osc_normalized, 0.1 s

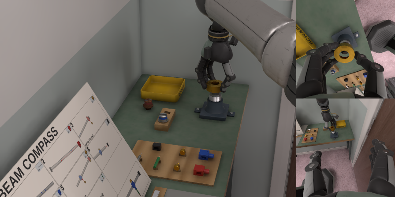R 464 -298 295, 65 58 -50, 68 -74 2, 126, tips 0 -75 145, 23 74 147, 0 74 147, -23 74 147. L 653 56 102, 0 1 -100, -96 -28 0, 45, tips 0 29 144, 23 -26 146, 0 -34 147, -23 -23 146. Base. Camera -457 796 778, 80 -37 -48, -43 -90 -2

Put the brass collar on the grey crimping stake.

[0.000, 0.000, 0.000, 0.000, 0.000, 0.000, -1.00, 0.000, 0.000, 0.000, 0.000, 0.000, 0.000, 0.000, 0.000, 0.000, 0.000, 0.000, 0.000, 0.001, -0.006, -0.033, 0.000, 0.000, 0.000, 0.52, 0.000, 0.000, 0.000, 0.000, 0.000, 0.000, 0.000, 0.000, 0.000, 0.000, 0.000, 0.000, 0.000, 0.000, 0.000]
